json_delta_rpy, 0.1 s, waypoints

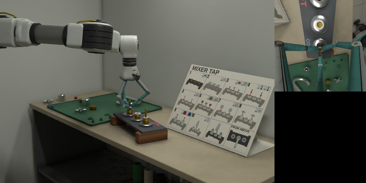R 409 -569 68, -1 0 -100, -28 96 0, 12, tips 0 -12 166, 11 6 167, -11 6 166. Base. Camera -1182 -1189 571, 91 34 -24, 35 -94 1

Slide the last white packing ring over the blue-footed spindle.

{"arm": {"position": {"x": 0.1, "y": 0.2, "z": -4.6}, "rotation": {"roll": -0.1, "pitch": -0.2, "yaw": 0.0}, "grip": 0.00, "thumb": {"thumb_x": 0.0, "thumb_y": 6.1, "thumb_z": -3.8}, "index": {"index_x": -8.1, "index_y": -5.3, "index_z": -5.0}, "middle": {"middle_x": 7.4, "middle_y": -4.4, "middle_z": -4.3}}, "base": {"forward": -0.3, "left": 0.4, "turn_left": 0.0}}
